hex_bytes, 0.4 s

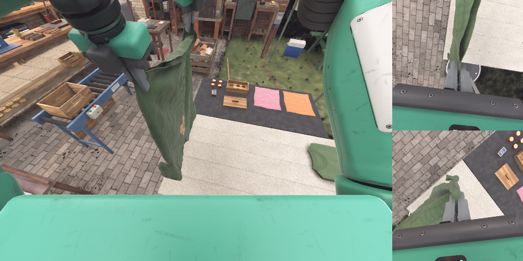R -29 186 645, -11 95 28, 69 -13 71, 3. L -125 184 262, 6 97 25, 97 0 -25, 3. Base. Head 0 54. Camera 915, 0 81 58, 100 0 0

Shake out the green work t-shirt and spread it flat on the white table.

800800800800800800FFF800800800800800800FF8800800800800800
